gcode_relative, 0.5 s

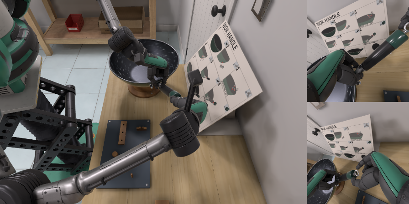R 513 -301 232, -10 86 -49, 92 -11 -37, 16, tips 15 25 124, 15 68 126, 6 43 74, -10 40 66, -22 39 59. L 499 -154 153, 3 -21 -98, -99 -11 -1, 0, tips 16 -36 123, 16 -56 125, 7 -45 62, -10 -43 56, -22 -43 50. Base. Camera 341 -604 646, 17 60 -78, 96 -29 -1

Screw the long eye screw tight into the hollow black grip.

T1 G91 G1 X0.1 Y0.3 Z-0.7 A-9.6 B-47.1 C32.4 S16.1
